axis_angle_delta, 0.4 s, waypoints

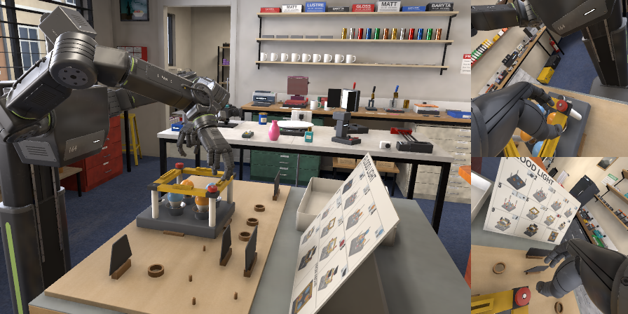R 619 -143 204, -1 0 -100, 78 -63 0, 34, tips 13 16 104, 20 62 106, 6 63 105, -8 34 55, -18 33 50. L 453 72 196, 0 0 -100, 54 84 0, 34, tips 12 -16 104, 19 -63 106, 5 -63 106, -8 -34 55, -18 -33 50. Base. Camera 860 -964 476, -23 94 -26, 97 25 3

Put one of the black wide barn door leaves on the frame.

right position: 7.7 -7.1 -5.0; rotation: 0.01 -0.01 1.00 28.9; gripper: 3.4; thumb: 0.0 0.0 0.0; index: 0.1 0.0 0.0; middle: -0.1 0.0 0.0; ring: 0.0 0.1 -0.1; little: 0.0 0.0 0.0
left position: 7.3 4.3 -1.6; rotation: 0.00 -0.01 1.00 32.2; gripper: 3.5; thumb: 0.0 0.0 0.0; index: 0.0 0.0 0.0; middle: 0.0 0.0 0.0; ring: 0.0 0.0 0.0; little: 0.0 0.0 -0.1
base: 0.0 0.0 -0.1
